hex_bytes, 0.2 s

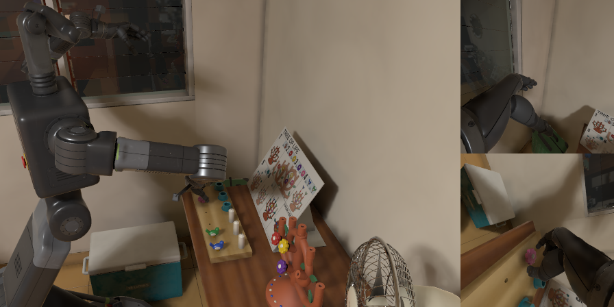R -100 919 1299, 39 88 28, -59 0 81, 29, tips 15 16 125, 15 77 126, 6 44 74, -10 40 66, -21 39 60. L -330 396 1537, 75 66 0, -28 31 -91, 96, tips 15 12 123, 21 -106 124, 4 -106 125, -13 -107 122, -28 -104 102. Base. Camera 971, 0 49 87, 100 -1 0

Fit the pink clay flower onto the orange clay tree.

8247FD84F80E7EB81AC2D8018238018007BF801800800800800800800800800800800800800800800800000800800800800800800800800800800800800800800800800800800
